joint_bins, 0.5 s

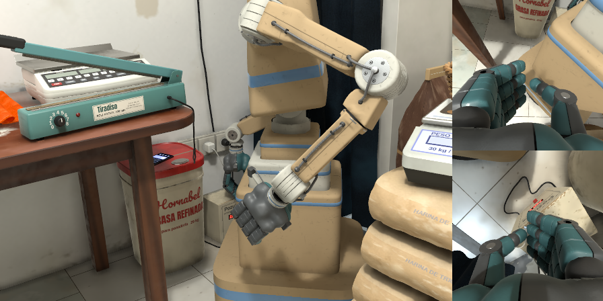R joints -6 20 76 22 -63 -14, 268 -412 224, -1 -1 -100, 99 12 -1, 0, tips 0 -15 179, 43 9 183, 14 9 183, -14 9 183, -43 9 183. L joints -57 37 111 106 -38 -11, 80 308 443, 44 -54 -72, -66 -74 14, 7, tips 0 18 180, 43 -15 183, 14 -15 183, -14 -15 183, -43 -15 183. Torso joints 255. Camera -139 1586 1120, 21 -92 -33, -98 -20 -5

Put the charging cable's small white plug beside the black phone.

133 119 129 116 123 163 0 128 128 128 128 128 128 128 128 128 128 128 128 128 128 128 128 128 128 128 128 128 13 128 128 128 128 128 128 128 128 128 128 128 128 128 128 128 128
